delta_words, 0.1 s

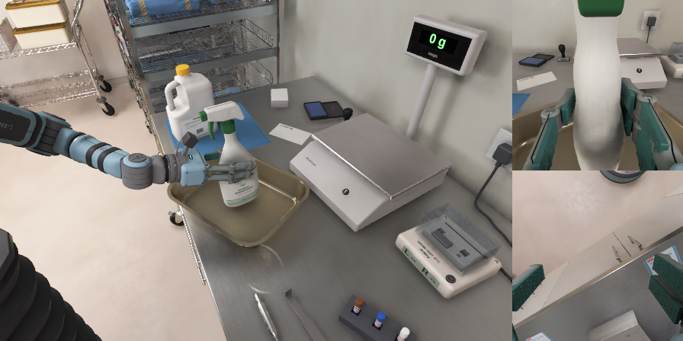R -57 415 -140, 0 100 0, 20 0 98, 120. L -61 490 589, 89 25 39, 40 0 -92, 51. Camera 631, -3 66 75, 100 4 0

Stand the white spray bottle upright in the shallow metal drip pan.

R left 1 tipaway 0 L left 2 down 13 tipaway 0 close 18
